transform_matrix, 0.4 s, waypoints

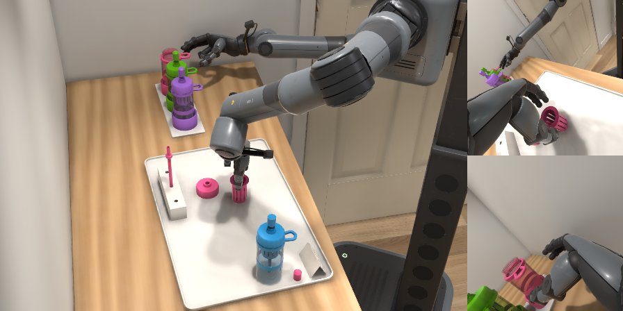R 676 -99 99, 51 82 -25, 85 -52 0, 76, tips 17 1 124, 28 93 125, 6 93 125, -13 40 67. L 362 341 82, 1 1 -100, -27 96 1, 56, tips 17 -11 123, 27 -83 125, 6 -83 125, -13 -41 67. Camera -85 1511 1183, 28 -72 -64, -93 -37 0
right matrix: 0.133 0.851 0.508 0.676 0.214 -0.525 0.824 -0.099 0.968 -0.001 -0.252 0.099; gripper: 0.076; thumb: 0.017 0.001 0.124; index: 0.028 0.093 0.125; middle: 0.006 0.093 0.125; ring: -0.013 0.040 0.067
left matrix: -0.963 -0.269 0.006 0.362 -0.269 0.963 0.008 0.341 -0.008 0.006 -1.000 0.082; gripper: 0.056; thumb: 0.017 -0.011 0.123; index: 0.027 -0.083 0.125; middle: 0.006 -0.083 0.125; ring: -0.013 -0.041 0.067

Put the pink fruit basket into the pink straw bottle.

right matrix: 0.133 0.851 0.507 0.676 0.214 -0.525 0.824 -0.099 0.968 -0.001 -0.252 0.099
left matrix: -0.963 -0.270 0.007 0.362 -0.270 0.963 0.008 0.342 -0.009 0.006 -1.000 0.063; index: 0.027 -0.082 0.125
